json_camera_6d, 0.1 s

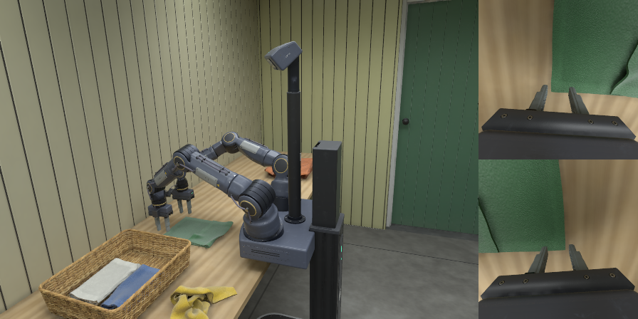R -289 277 1853, 10 96 25, -91 -2 41, 42. L -368 335 1672, 10 96 25, 92 1 -40, 42. Base. Camera 1612, -5 -96 -28
{"right": {"position": [-0.289, 0.277, 1.853], "rotation": [-0.402, 0.269, -0.875, -0.910, -0.016, 0.414], "gripper": 0.042}, "left": {"position": [-0.368, 0.335, 1.672], "rotation": [0.391, -0.270, 0.880, 0.915, 0.013, -0.403], "gripper": 0.042}, "base": [0.000, 0.000, 0.000]}

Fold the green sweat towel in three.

{"right": {"position": [-0.292, 0.292, 1.858], "rotation": [-0.410, 0.276, -0.869, -0.907, -0.020, 0.421], "gripper": 0.042}, "left": {"position": [-0.371, 0.349, 1.676], "rotation": [0.379, -0.272, 0.885, 0.920, 0.006, -0.392], "gripper": 0.042}, "base": [0.000, 0.000, 0.000]}
